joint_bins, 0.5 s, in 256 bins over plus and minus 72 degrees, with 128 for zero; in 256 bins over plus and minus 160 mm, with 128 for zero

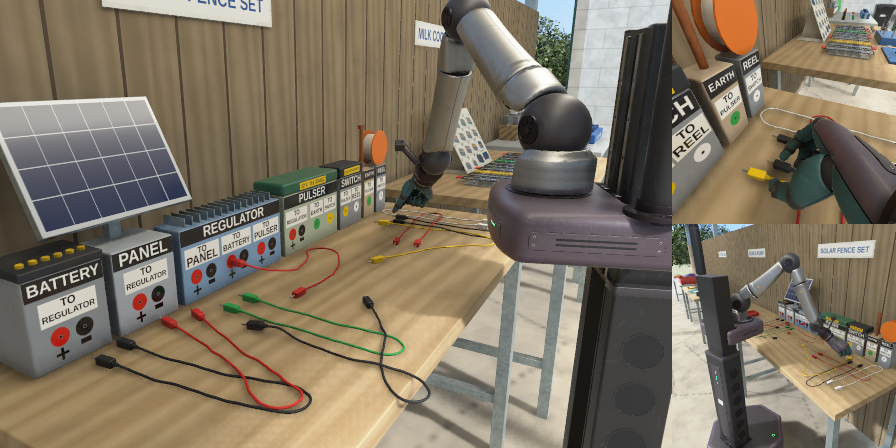R joints 59 54 -4 101 5 -25 52, 352 -526 61, 56 -15 -82, -27 -96 -1, 15, tips 15 26 124, 15 68 125, 6 43 74, -10 40 66, -21 39 59. Torso joints 743. Base. Camera 254 940 425, 18 -94 -27, -98 -19 0

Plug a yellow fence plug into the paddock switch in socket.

124 134 127 120 131 130 127 37 128 128 128 128 128 128 128 128 128 128 128 128 128 128 128 128 128 128 128
